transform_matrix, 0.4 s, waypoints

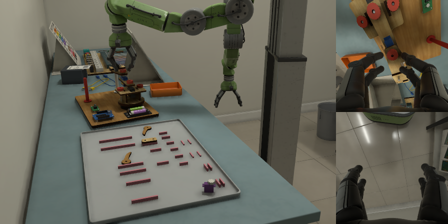R 71 -458 598, 0 0 -100, 99 13 0, 126, tips 18 -74 147, 18 74 147, -18 74 147, -18 -74 147. L 570 117 976, 0 -10 -99, 100 4 -1, 38, tips 19 27 147, 18 -27 147, -18 -26 146, -18 26 146. Base. Camera 270 1523 1314, 8 -93 -36, -100 -7 -3
right matrix: -0.131 0.991 0.000 0.071 0.991 0.131 0.002 -0.458 0.002 0.000 -1.000 0.598; gripper: 0.126; thumb: 0.018 -0.074 0.147; index: 0.018 0.074 0.147; middle: -0.018 0.074 0.147; ring: -0.018 -0.074 0.147
left matrix: -0.039 0.999 -0.003 0.570 0.994 0.039 -0.104 0.117 -0.103 -0.007 -0.995 0.976; gripper: 0.038; thumb: 0.019 0.027 0.147; index: 0.018 -0.027 0.147; middle: -0.018 -0.026 0.146; ring: -0.018 0.026 0.146
base: 0.000 0.000 0.000

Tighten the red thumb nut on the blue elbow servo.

left matrix: -0.835 0.545 0.076 0.584 0.542 0.839 -0.055 0.125 -0.093 -0.005 -0.996 0.976; index: 0.018 -0.028 0.147; middle: -0.018 -0.026 0.147; ring: -0.018 0.026 0.147
